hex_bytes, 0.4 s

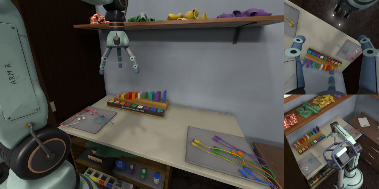R -98 120 565, 0 100 0, -92 0 38, 142, tips 0 -82 147, 71 41 147, -71 41 147. Base. Camera 551, 0 40 92, 100 0 0

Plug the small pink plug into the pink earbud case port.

8008008008008008000008008008008008008008008008008168B780A
